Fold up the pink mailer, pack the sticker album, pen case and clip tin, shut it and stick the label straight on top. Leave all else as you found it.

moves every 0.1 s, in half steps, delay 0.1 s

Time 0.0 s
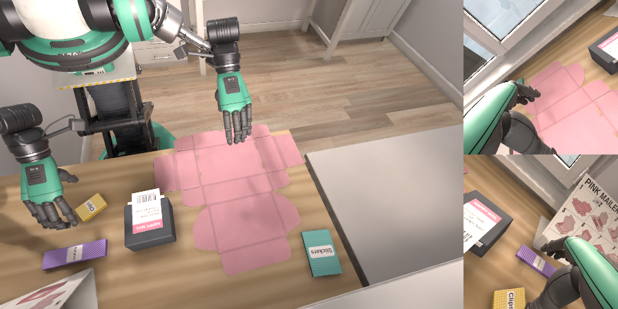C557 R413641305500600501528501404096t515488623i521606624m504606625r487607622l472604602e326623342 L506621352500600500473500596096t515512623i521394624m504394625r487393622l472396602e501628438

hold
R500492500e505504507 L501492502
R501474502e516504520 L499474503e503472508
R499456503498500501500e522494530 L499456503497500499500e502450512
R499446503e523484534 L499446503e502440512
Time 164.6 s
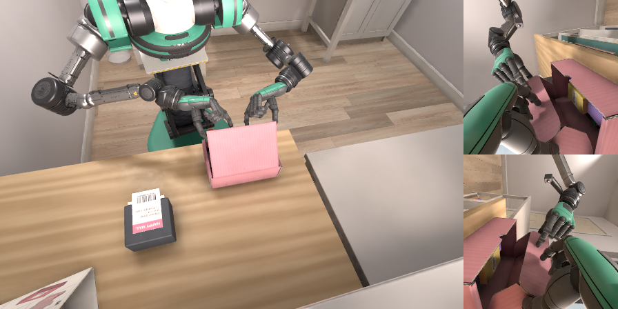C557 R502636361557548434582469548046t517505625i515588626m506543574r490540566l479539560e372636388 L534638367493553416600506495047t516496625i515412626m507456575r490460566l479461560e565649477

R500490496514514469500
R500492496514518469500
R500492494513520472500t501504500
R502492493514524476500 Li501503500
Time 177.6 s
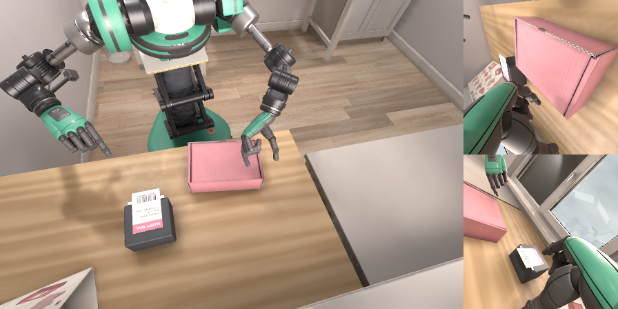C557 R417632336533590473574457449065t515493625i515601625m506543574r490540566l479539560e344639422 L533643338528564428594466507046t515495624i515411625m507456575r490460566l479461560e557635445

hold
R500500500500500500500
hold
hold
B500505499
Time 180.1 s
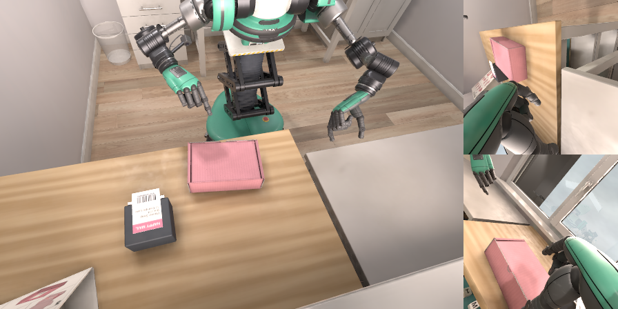C557 R488631378529591469563458435065t515493625i515601625m506543574r490540566l479539560e433639476 L605643362516564425594466492046t515495624i515411625m507456575r490460566l479461560e647635464

B500511498
hold
hold
hold
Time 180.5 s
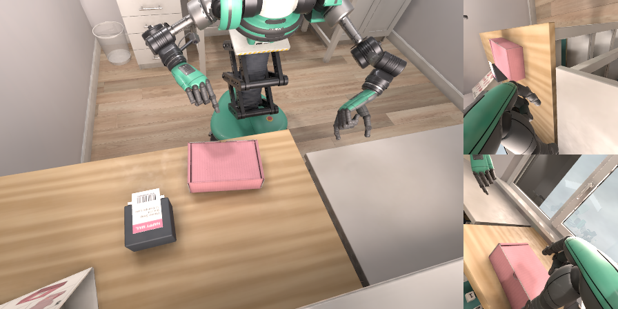C557 R491632379529591469563457435065t515493625i515601625m506543574r490540566l479539560e435639477 L608643363516564425594466491046t515495624i515411625m507456575r490460566l479461560e650635464

hold
hold
hold
hold
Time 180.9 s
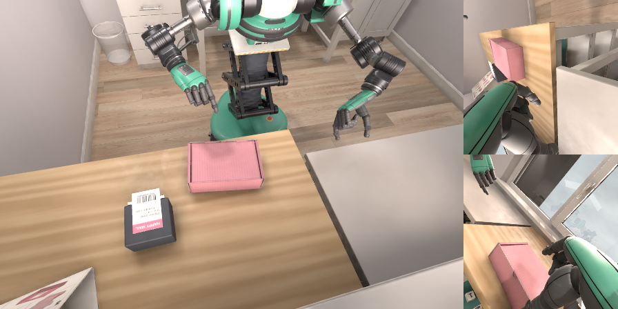C557 R491632379529590469563457435065t515493625i515601625m506543574r490540566l479539560e435639477 L608642363516564425594466491046t515495624i515411625m507456575r490460566l479461560e650635464

hold
R504486477492506496500t500505500i500495500 Lt500495500i500505500
R508470452484514491500t500510500i500490500 Lt500490500i500511500
R508464435479520489500t500511500i500489500 Lt500489500i500512500
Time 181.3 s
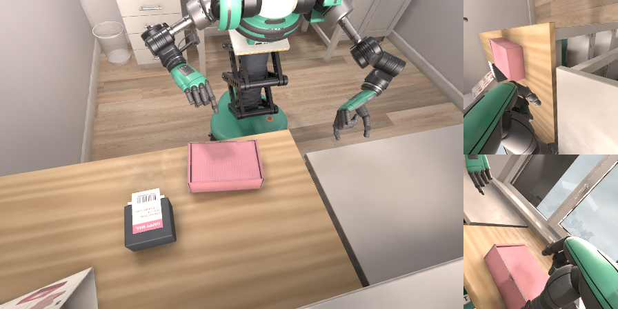C557 R492629374530588463558452434057t515498625i515596626m506543574r490540566l479539560e435638475 L608642363516564425594466491040t515491625i515416625m507456575r490460566l479461560e650635464

R507466427476522487500t500510500i500489500 Lt500490500i500506500
R504472424476522486500t500510500i500488500 Lt500498500i500505500
R500480425476522486500t500510500i500489500 Lt500498500
R491490424474522486500t500509500i500489500 Lt500498500
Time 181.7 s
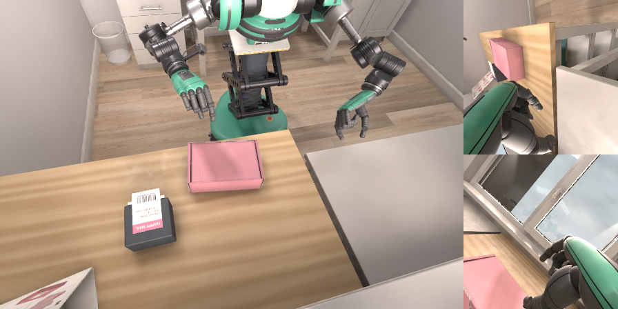C557 R493623358531578445543437435037t515510625i515581626m506543574r490540566l479539560e435635469 L608642363516564425594466491028t515484625i515424625m507456575r490460566l479461560e650635464

R481498426474522486500t500509500i500488500 Lt500496499i500505499m500500499
R467510427475522484500t500509500i500489500 Lt500499500i500501500m499500500
R452516428476522486500t500509500i500494500 Lt500499500
R435522434477520489500t500500499i500497499
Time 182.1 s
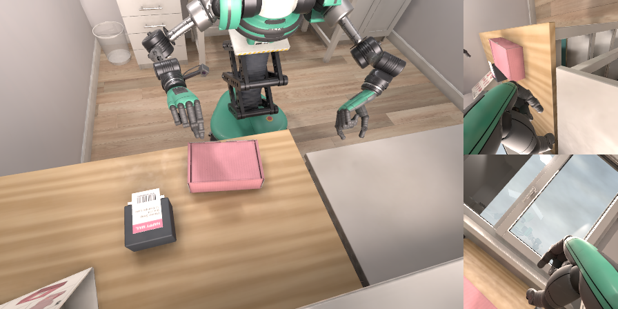C557 R486624341528563428526423442020t515521625i516569626m506543574r490540566l479539560e440640464 L608643363516564425594466491025t515481624i515427625m506456574r490460566l479461560e650635464

R427520446481518490500t500506498i500491498m500500499r500500498l500500499 Li500499500
R429516462486512492500t500504500i500499500m499500500r500500499l500500499
R433510474490510495500t500505500i500497500m499500500e481468501
R430506479493508498500t500499501i500504501m500500501r500500501l500500501e509512495
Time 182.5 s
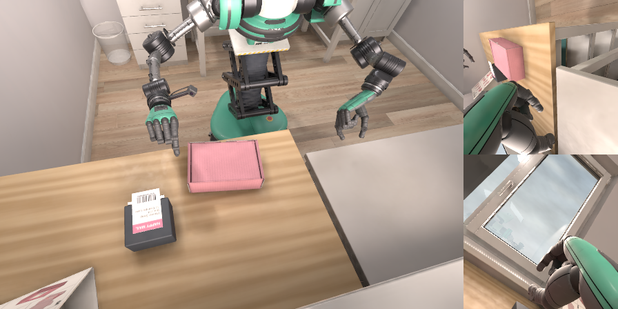C557 R471627332524554419516416449014t515525624i516565625m506543574r490540565l479539559e438637464 L608642363516564425594466491025t515481624i515426625m506456574r490460566l479461560e650635464

R420506480495506498500t499501500i499502500l500500501
R408502483495504498500
R410502488495504498500t500501500
R423498492
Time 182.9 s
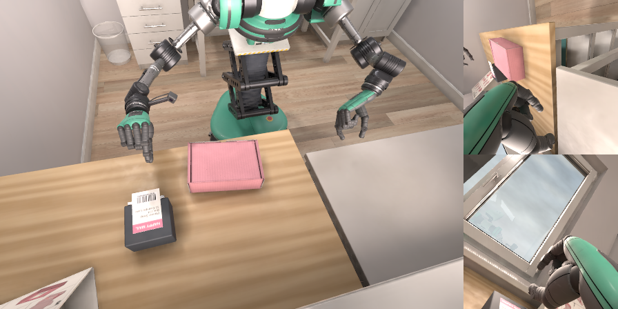C557 R454628328523550417513414451014t515526624i515567625m506543575r490540566l478539560e447647459 L608643363516564425594466491025t515481624i515426625m506456574r490460566l479461560e650635464

R452498496
R480498499
hold
R500500500500502500500
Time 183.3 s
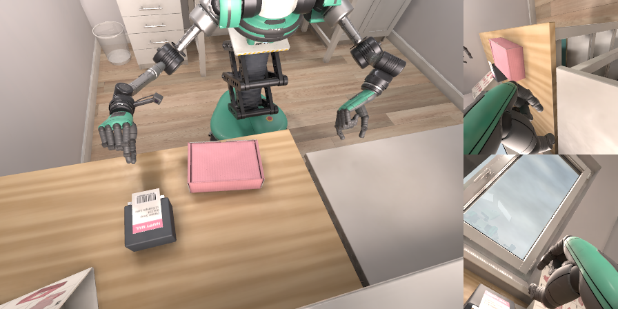C557 R447628327522550416513413452014t515526624i515567625m506543575r490540566l478539560e448647457 L608642363516564425594466491025t515481624i515426625m506456574r490460566l479461560e650635464

hold
hold
R505530496
R511564490
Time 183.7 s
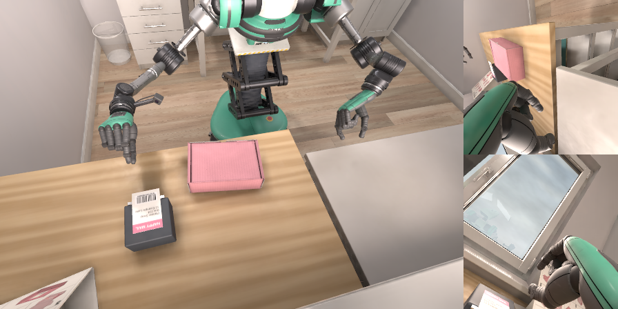C557 R448630327522550416512413452014t515526624i515567625m506543575r490540566l478539560e449648457 L608642363516564425594466491025t515481624i515426625m506456574r490460566l479461560e650635464

R513590484500502500500e543536490
R513594483
R513586478500502500500
R515570471
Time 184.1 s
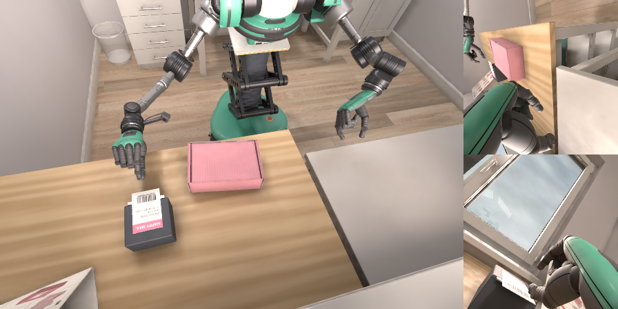C557 R451649323521550416512413452014t515526624i515567625m506543575r490540566l479539560e460655453 L608642363516564425594466491025t515481624i515426625m506456574r490460566l479461560e650634464

R513542465
R510518464
R506502476
hold
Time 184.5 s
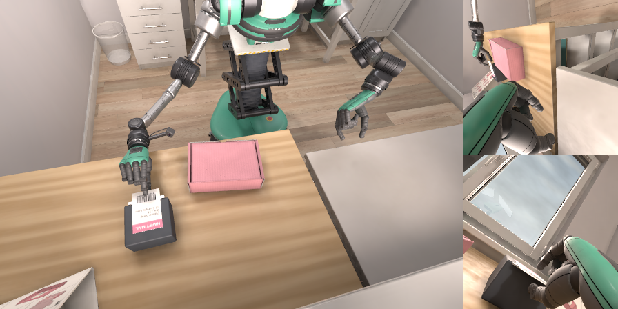C557 R453655316521550416512413452014t515526624i515567625m506543575r490540566l479539560e466653446 L608643363516564425594466491025t515481624i515426625m506456574r490460566l479461560e650634464

hold
hold
hold
Rt500503500i500498500
Rt500505500i500496500
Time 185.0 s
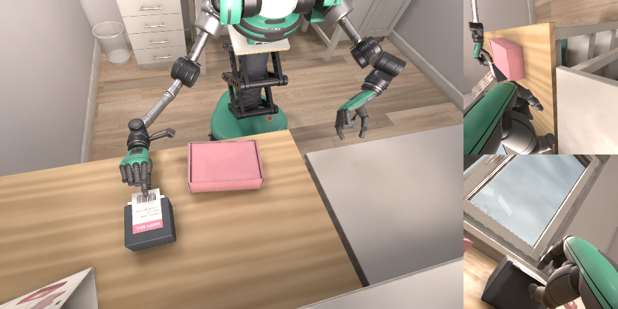C557 R453655316521550416512413452014t515526624i515567625m506543575r490540566l479539560e466653446 L608643363516564425594466491025t515481624i515426625m506456574r490460566l479461560e650635464

Rt500505500
Rt500505500i500496500
Rt500504500i501496500
Rt500504500i501496500
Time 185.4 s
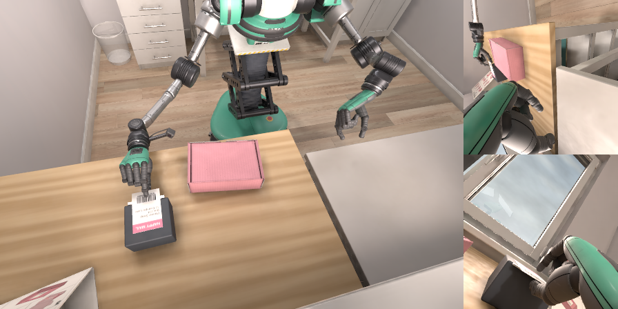C557 R453655316521550416512413452005t515532624i515562625m506543575r490540566l479539560e466653446 L608643363516564425594466491025t515481624i515426625m506456574r490460566l479461560e650635464

Rt500504500i501496500
Rt500504500i500496500
Rt500505500i500496500
Rt500505500i500496500
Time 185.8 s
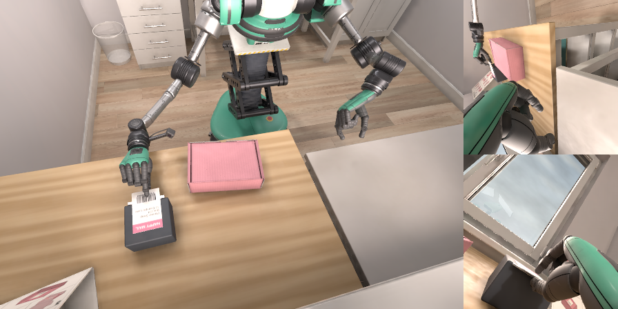C557 R453655316521550416512413452000t515537625i516557625m506543575r490540566l479539560e466653446 L608642363516564425594466491025t515481624i515426625m506456574r490460566l479461560e650635464

Rt499505500i500496500
Rt500505500i501496500
R498498501
R500488504t501505498i501495498m500500499r500500499l500500499
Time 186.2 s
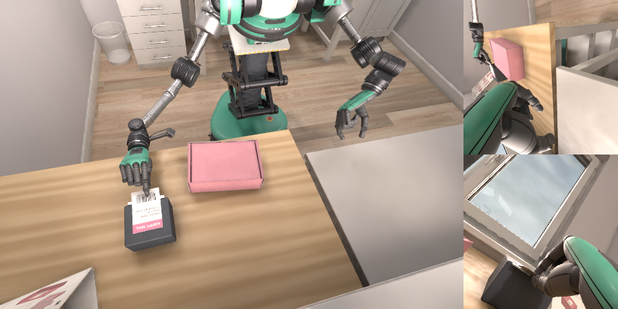C557 R453655317521550416512413452000t515541625i517555626m506543575r490540566l479539560e466653446 L608642363516564425594466491025t515481624i515426625m506456574r490460566l479461560e650634464

R499474509t501510496i502490496m500500497r500500497l501500497
R497458514t501514494i502486494
R494446519m500500497r500500497
R495434521i502487495m500500497r500500497l501500497
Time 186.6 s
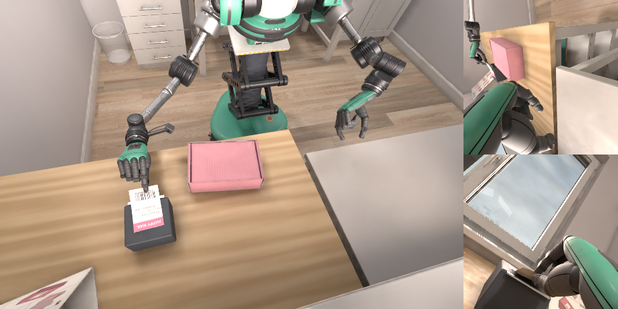C557 R452647319521550416512413451000t515543624i517553625m506543572r490540563l479539557e461653449 L608643363516564425594466491025t515481624i515426625m506456574r490460566l479461560e650635464

R497430520m500500497r500500497e451480524
R496426518t502512495m500500497r500500497
R496424518m500500497r500500497l500500498
R499424513
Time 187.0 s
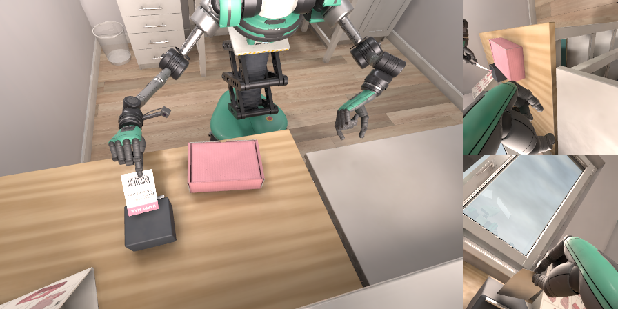C557 R451632323520550416512413451000t515543624i518553625m506543568r491540560l479539554e451648454 L608643363516564425594466491025t515481624i515426625m506456574r490460566l479461560e650635464

R501430508m500500497r500501497l500501498
R501456504
Rm500500497l500501499
R500500500
